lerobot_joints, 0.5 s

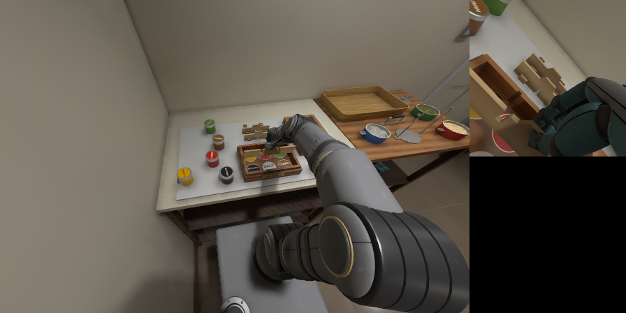R joints 6 -17 -12 131 15 30 -30, 411 -74 122, 3 -1 -100, 100 0 3, 2, tips 13 31 104, 20 45 106, 6 45 105. Torso joints 461. Base. Camera 14 145 587, 62 -11 -78, -18 -98 0
{"j1.pos": 6.1, "j2.pos": -17.3, "j3.pos": -11.7, "j4.pos": 130.9, "j5.pos": 15.1, "j6.pos": 29.9, "j7.pos": -29.5, "grip.pos": 2, "thumb_x.pos": 13.5, "thumb_y.pos": 30.9, "thumb_z.pos": 104.0, "index_x.pos": 20.3, "index_y.pos": 45.5, "index_z.pos": 105.7, "middle_x.pos": 5.8, "middle_y.pos": 45.3, "middle_z.pos": 105.3, "t1.pos": 460.7, "forward.pos": 0.0, "left.pos": 0.0, "turn_left.pos": 0.0}

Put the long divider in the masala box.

{"j1.pos": 5.7, "j2.pos": -17.1, "j3.pos": -11.8, "j4.pos": 132.0, "j5.pos": 15.0, "j6.pos": 27.7, "j7.pos": -30.6, "grip.pos": 0, "thumb_x.pos": 14.8, "thumb_y.pos": 39.5, "thumb_z.pos": 101.2, "index_x.pos": 19.2, "index_y.pos": 40.9, "index_z.pos": 104.1, "middle_x.pos": 5.3, "middle_y.pos": 41.3, "middle_z.pos": 103.6, "t1.pos": 460.7, "forward.pos": 0.1, "left.pos": 0.2, "turn_left.pos": 0.0}
